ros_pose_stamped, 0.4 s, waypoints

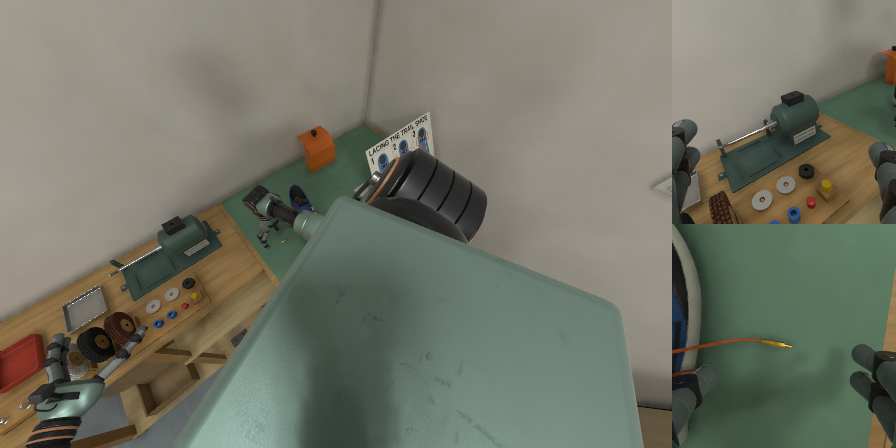R 502 -357 862, -3 -5 -100, 34 94 -6, 102, tips 0 -60 145, 12 60 147, -12 60 147. L 589 134 1075, 62 -76 -19, -78 -59 -20, 126, tips 0 75 145, 12 -74 147, -12 -74 147. Base. Head -62 57. Camera 86 -62 1649, 25 -48 -84, -89 -46 0
right_pose: {position: {x: 0.5018, y: -0.3567, z: 0.8624}, orientation: {x: -0.172, y: -0.985, z: 0.028, w: 0.012}}
right_gripper: {position: 0.1022}
right_thumb: {thumb_x: 0.0000, thumb_y: -0.0597, thumb_z: 0.1455}
right_index: {index_x: 0.0115, index_y: 0.0597, index_z: 0.1469}
right_middle: {middle_x: -0.0115, middle_y: 0.0597, middle_z: 0.1469}
left_pose: {position: {x: 0.5885, y: 0.1339, z: 1.0749}, orientation: {x: 0.658, y: -0.403, z: 0.599, w: 0.212}}
left_gripper: {position: 0.1261}
left_thumb: {thumb_x: 0.0000, thumb_y: 0.0751, thumb_z: 0.1454}
left_index: {index_x: 0.0115, index_y: -0.0741, index_z: 0.1465}
left_middle: {middle_x: -0.0115, middle_y: -0.0741, middle_z: 0.1465}
base: {forward: 0.0000, left: 0.0000, turn_left: 0.000}
head: {pan: -1.089, tilt: 0.998}

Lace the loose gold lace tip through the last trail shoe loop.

right_pose: {position: {x: 0.4956, y: -0.3622, z: 0.8624}, orientation: {x: -0.547, y: -0.837, z: 0.020, w: 0.000}}
right_gripper: {position: 0.0766}
right_thumb: {thumb_x: 0.0000, thumb_y: -0.0504, thumb_z: 0.1454}
right_index: {index_x: 0.0115, index_y: 0.0410, index_z: 0.1467}
right_middle: {middle_x: -0.0115, middle_y: 0.0410, middle_z: 0.1466}
left_pose: {position: {x: 0.5886, y: 0.1340, z: 1.0748}, orientation: {x: 0.658, y: -0.403, z: 0.599, w: 0.212}}
base: {forward: -0.0001, left: -0.0003, turn_left: 0.000}
head: {pan: -1.087, tilt: 0.999}
